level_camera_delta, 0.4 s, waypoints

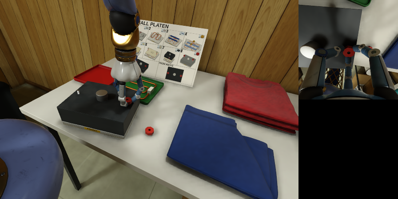R -56 317 419, 0 100 0, 76 0 -65, 24, tips 0 -19 146, 18 11 146, -17 10 146. Camera 416, 4 60 80, 100 -7 0

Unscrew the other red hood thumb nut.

R500498501500391500485t500517491i478484485m524489486
